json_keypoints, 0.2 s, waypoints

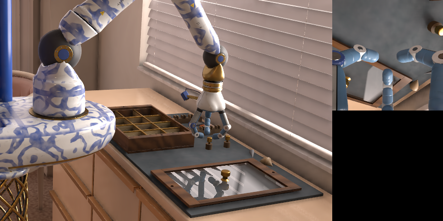R 514 -47 84, -1 0 -100, 100 5 -1, 32, tips 0 -24 133, 21 12 133, -21 12 133. Base. Camera -343 -1397 614, 45 85 -27, 89 -45 7
{"arm": {"points": [514.3, -47.1, 204.0, 487.7, -48.7, 84.1, 539.7, -45.8, 83.8], "thumb": [0.0, -24.1, 132.8], "index": [20.9, 12.1, 132.6], "middle": [-20.7, 11.8, 132.9]}, "base": [0.0, 0.0, 0.000]}

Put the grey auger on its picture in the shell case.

{"arm": {"points": [567.4, -46.4, 201.7, 544.6, -47.4, 81.9, 589.0, -45.8, 81.6], "thumb": [0.0, -20.1, 132.8], "index": [16.9, 9.1, 132.6], "middle": [-16.7, 9.8, 132.9]}, "base": [0.0, 0.2, 0.000]}
